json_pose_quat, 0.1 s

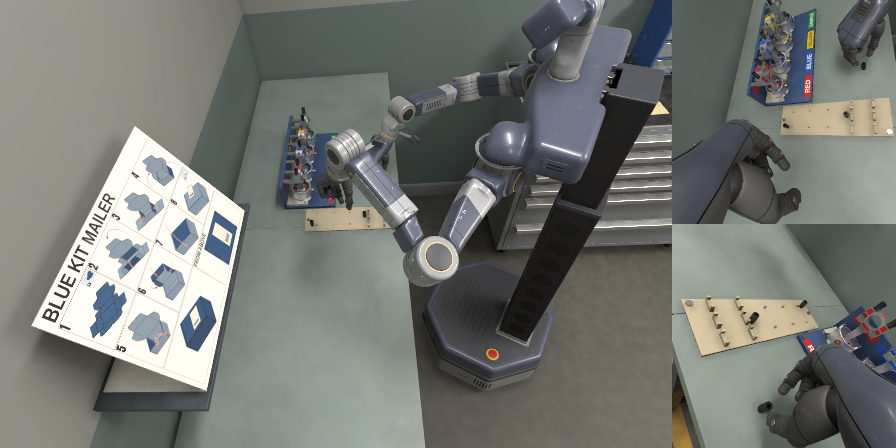R 482 74 51, 0 0 -100, 42 91 0, 11, tips 15 28 125, 15 65 125, 6 43 74, -10 40 66, -21 39 60. L 419 373 241, -24 11 -96, -88 40 26, 12, tips 15 -27 124, 15 -65 125, 7 -43 74, -10 -40 66, -22 -39 60. Base. Camera -22 1001 1074, 39 -51 -77, -85 -51 -9
{"right": {"position": [0.482, 0.074, 0.051], "rotation": [0.000, -0.215, -0.977, 0.001], "gripper": 0.011, "thumb": [0.015, 0.028, 0.125], "index": [0.015, 0.065, 0.125], "middle": [0.006, 0.043, 0.074], "ring": [-0.010, 0.040, 0.066], "little": [-0.021, 0.039, 0.060]}, "left": {"position": [0.419, 0.373, 0.241], "rotation": [0.073, 0.535, -0.834, -0.111], "gripper": 0.012, "thumb": [0.015, -0.027, 0.124], "index": [0.015, -0.065, 0.125], "middle": [0.007, -0.043, 0.074], "ring": [-0.010, -0.040, 0.066], "little": [-0.022, -0.039, 0.060]}, "base": [0.000, 0.000, 0.000]}

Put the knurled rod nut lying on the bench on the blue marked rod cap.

{"right": {"position": [0.481, 0.075, 0.037], "rotation": [0.001, -0.215, -0.977, 0.001], "index": [0.016, 0.065, 0.125], "middle": [0.007, 0.043, 0.074]}, "left": {"index": [0.015, -0.066, 0.125], "middle": [0.006, -0.043, 0.074], "little": [-0.021, -0.039, 0.060]}}
